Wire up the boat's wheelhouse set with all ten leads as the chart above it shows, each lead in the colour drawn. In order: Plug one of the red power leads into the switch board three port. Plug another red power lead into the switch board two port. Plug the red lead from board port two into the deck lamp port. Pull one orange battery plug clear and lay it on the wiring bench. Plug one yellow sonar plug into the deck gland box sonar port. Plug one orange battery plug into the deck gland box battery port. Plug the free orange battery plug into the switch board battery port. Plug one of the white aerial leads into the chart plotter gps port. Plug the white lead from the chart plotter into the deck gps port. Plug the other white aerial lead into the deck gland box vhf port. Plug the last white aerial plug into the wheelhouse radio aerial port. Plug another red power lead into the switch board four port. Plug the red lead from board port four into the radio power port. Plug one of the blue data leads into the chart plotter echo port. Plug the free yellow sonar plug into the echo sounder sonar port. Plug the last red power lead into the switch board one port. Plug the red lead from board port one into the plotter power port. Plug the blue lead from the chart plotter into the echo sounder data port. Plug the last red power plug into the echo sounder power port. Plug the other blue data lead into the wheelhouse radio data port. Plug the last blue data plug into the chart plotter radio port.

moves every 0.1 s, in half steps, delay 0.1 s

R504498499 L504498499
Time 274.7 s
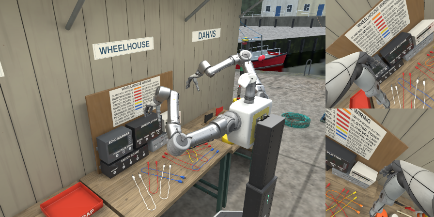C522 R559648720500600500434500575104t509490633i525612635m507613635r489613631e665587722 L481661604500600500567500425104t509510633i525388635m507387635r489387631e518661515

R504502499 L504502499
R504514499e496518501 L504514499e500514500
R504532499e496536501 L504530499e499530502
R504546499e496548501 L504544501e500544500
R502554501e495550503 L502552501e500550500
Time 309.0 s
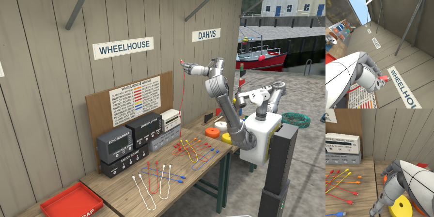C522 R632728732461591483460500592071t509490633i517608636m507547581r489544571e744653716 L533579642429480568569500572001t516463634i518439635m507452568r489453560e570591545

Lt501463482 B509531500
Lt501463482 B512541500
Lt501463482 B514550501
Lt500468486i507535480m500499499 B516557501
Lt498476491i505528486m500499498r499499499 B517562500
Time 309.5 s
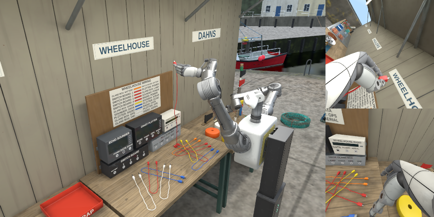C522 R614728720461591483460500592071t509490633i517608636m507547581r489544571e723653704 L514579630429480568569500572001t516463634i518439635m507452568r489453560e549592531

Lt497484495i504521491 B518564500
Lt497483494i503520491r500500499 B518565500
Lt497482494i501519492m500500501r500501500 B518564501
Lt498481493i500517492 B517560501
Lt498480493i503518492 B515553501
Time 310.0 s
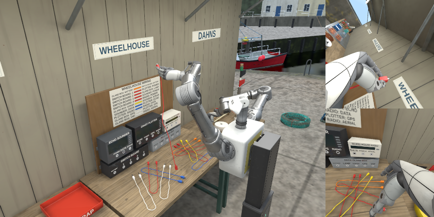C522 R588728703461591483460500592071t509490633i517608636m507547581r489544571e700653688 L488579613429480568569500572004t516466634i517440635m507451566r489453559e526591516

Lt498480493 B513546500
Lt498481494 B510537500
Lt498481494 B507527500
Lt498480494 B504515500
Lt498480493r500500501
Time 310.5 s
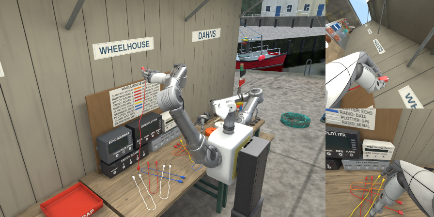C522 R567728689462591483460500592071t509490633i517608636m507547581r489544571e679653674 L467579598429480568569500572004t516466634i517440635m507451567r489453559e506591502

Lt498480493
Lt498480493
Lt498480493
Lt498480493
Lt498480493
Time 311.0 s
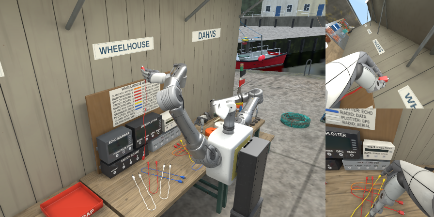C522 R568728690461591483460500592071t509490633i517608636m507547581r489544571e679653674 L469579600429480568569500572004t516465634i517440635m507451567r489453560e506591502

Lt498480493
Lt498480493
Lt498480493
Lt498480493
Lt498480493
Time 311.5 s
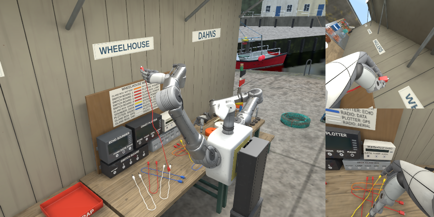C522 R567728689461591483460500592071t509490633i517608636m507547581r489544571e679653674 L468579599429480568569500572004t516465634i517440635m507451567r489453560e506591502

L495500490t498480493
L487500473t498480493
L480498456t498480493
L471498437t498480493e465530450
L464498426500498500500t498480493e459538442
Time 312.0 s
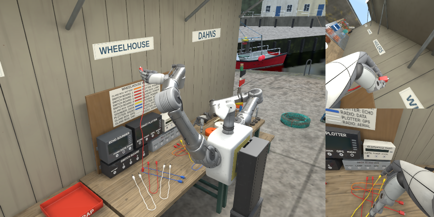C522 R567728689461591483460500592071t509490633i517608636m507547581r489544571e679653674 L465579594429480568569500572004t516465634i517440635m507451567r489453560e502595495

L459498421t497480493e461542438
L461498423502498501500t497480493e460548440
L463500424t497480493e459552442
L462500426500498500500t497480493e463556443
L463498424500498500500t497480493e472554441
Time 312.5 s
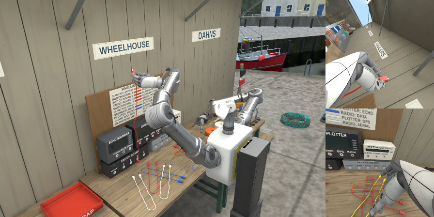C522 R567728689461591483460500592071t509490633i517608636m507547581r489544571e679653674 L454579575428480567568500573004t516465634i517440635m507451567r489453560e491608478

L463498424t497480493e475558444
L463498424502498501500t497480493e479558445
L463500424t497480493
L465498424t497480493
L466498427500498500500t497480493
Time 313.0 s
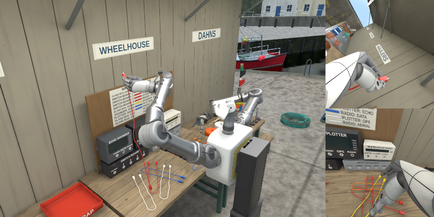C522 R567728689461591483460500592071t509490633i517608636m507547581r489544571e679653674 L445579557428479566567500574004t516465634i517440635m507451567r489453560e487620466

L469498436t497480493
L477506451501498502500t497480493
L487532473t497480493
L498562493t497480493
L502590499t497480493
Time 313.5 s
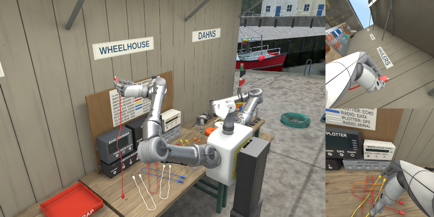C522 R567728689461591483460500592071t509490633i517608636m507547581r489544571e679653674 L438584543427478565566500575004t516465634i517440635m507451567r489453560e486634454

L504606501499500498500t498478492i504520491
L508612509497500495500t498474490i504523489
L516610524494500492500t499470488i505527486
L528604552486500483500t500466486i506530484
L538598574480500477500t501463483i505534480e481436568
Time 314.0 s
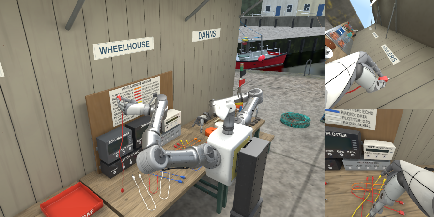C522 R567728689461591483460500592071t509490633i517608636m507547581r489544571e679653674 L440612547426483565566500575003t516465634i519440635m507451567r489453560e484637454

L543594586478500476500t502460480i507537477e479422588
L545594585478500476500t502460480e479424602
L542598582479500475500t502460480
L539600577479500475500t501461480
L537604576480500475500t502461480e489444631
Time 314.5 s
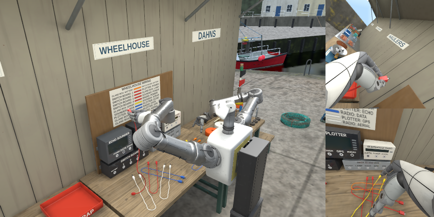C522 R567728689461591483460500592071t509490633i517608636m507547581r489544571e679653674 L450640569425511566566500575002t516464634i518440635m507451567r489453560e478619482

L534606573480502477500t502461481e513436634
L533608569481502480500t502461481e531434639
L531612564483500480500t502461481e527456644
L529614563483500480500t502461481e505494642
L525614562483500480500t502461481e487526632
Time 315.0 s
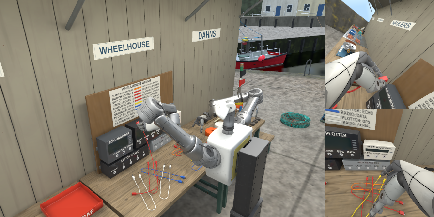C522 R567728689461591483460500592071t509490633i517608636m507547581r489544571e679653674 L459670588430535562566500575002t516464634i518440635m507451567r489453560e483608519

L521618563483500480500t501461481e480544626
L519618562483502480500t501461481e483554618
L521616563485502481500t501461481e485562610
L521614563485502481500t501461480e487570603
L516614565485502481500t501461480e488578593
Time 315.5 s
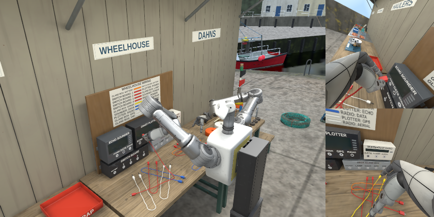C522 R567728689461591483460500592071t509490633i517608636m507547581r489544571e679653674 L464699604436553556566500575002t516464634i518440635m507451567r489453560e479619546

L511616566485502481500t501461481e491584585
L505616566485502481500t501461481e494588575
L498614566485502481500t501461481
L490614566488502484500t501461481
L484616566491502487500t501461481
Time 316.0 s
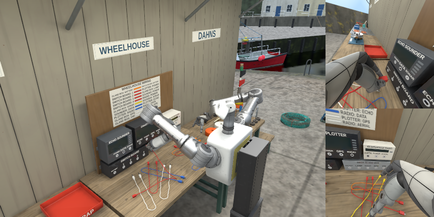C522 R567728689461591483460500592071t509490633i517608636m507547581r489544571e679653674 L467734624447572545566500575002t516464634i518440635m507451567r489453560e478646571

L477616562494502492500t501461481e498612547
L470616558497502495500t501461481
L461612553t501461481
L454604549t501461481
L451582544t501461481
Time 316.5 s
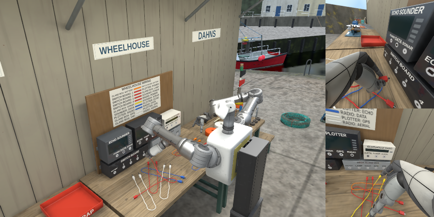C522 R567728689461591483460500592071t509490633i517608636m507547581r489544571e679653674 L461763639452577542566500575002t516464634i518440635m507451567r489453560e479669581

L453558538t501461481
L459538531t501461481
L468524522t501461481
L483510509t501461481
L491498501t501461481
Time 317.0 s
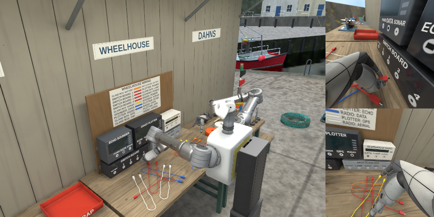C522 R567728689461591483460500592071t509490633i517608636m507547581r489544571e679653674 L450780650452577542566500575002t516464634i518440635m507451567r489453560e483687585

L497494497t499468486i506531483r500500499
Lt498476491i504524489m500500499r500499498
Lt497482494i503518493r500499499
Lt497481494
L498496499t497481494i502518492r500500501
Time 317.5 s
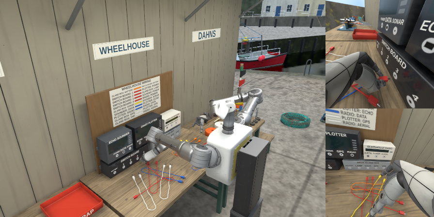C522 R567728689461591483460500592071t509490633i517608636m507547581r489544571e679653674 L450780650452576543567500575003t516465634i518440635m507451567r489453559e483686585

Lt497481493m500500501
L498496499t497480493r500501501
Lt497480493
Lt497480493
L501498496t497480493
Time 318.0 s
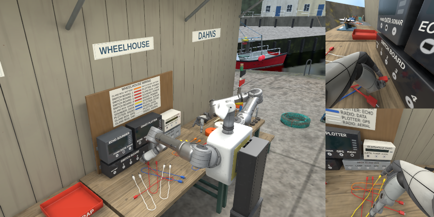C522 R567728689461591483460500592071t509490633i517608636m507547581r489544571e679653674 L449779650452576543567500575004t516465634i517440635m507451567r489453560e483686585

L496498499500498500500t497480493
L487500502501494502500t497480493
L482502505503492503500t497480493
L484502505503494503500t497480493
L486500506t497480493
L488498507t497480493
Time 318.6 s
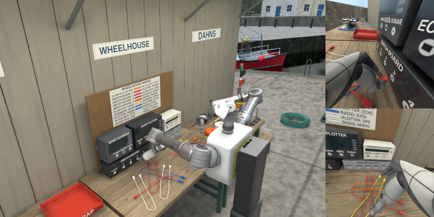C522 R567728689461591483460500592071t509490633i517608636m507547581r489544571e679653674 L446780652449575542563500578004t516465634i517440635m507451567r489453560e484690586

L490496505t497480493
L493496504t497480493
Lt497478492i503519491
Lt498474490i504523489
L496500501t499470488i505527487
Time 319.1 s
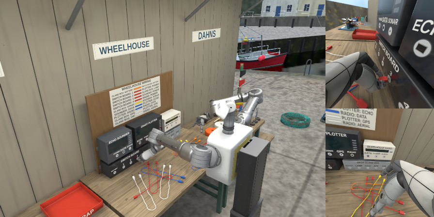C522 R567728689461591483460500592071t509490633i517608636m507547581r489544571e679653674 L444780653449575542563500578004t516465634i517440634m507451567r489453560e485690587

Lt500466486i506530484
Lt500462482i506535480
Lt501460480i507537477
L496498501t501460480
L491500503t501461481
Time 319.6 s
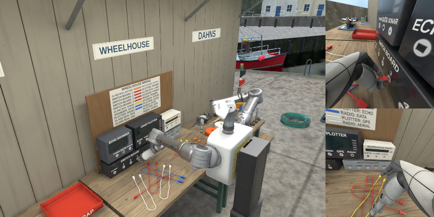C522 R567728689461591483460500592071t509490633i517608636m507547581r489544571e679653674 L444780653449575542563500578002t516464634i518440635m507451567r489453560e485690587

L488500507t501461481
L487500509t501461481
L484500510t501461481
Lt505460480i508536478
L483500507t505460480
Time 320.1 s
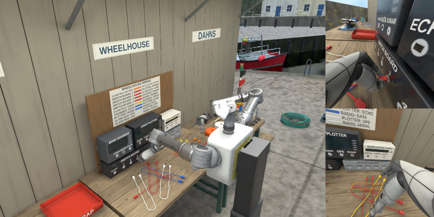C522 R568728689461591483460500592071t509490633i517608636m507547581r489544571e679653674 L443780654449575542563500578002t516464634i517440635m507451567r489453560e486692587

Lt505460480
L488502507t505460480i508536479
Lt505460480
Lt505460480
L491500501t503473489i505525488
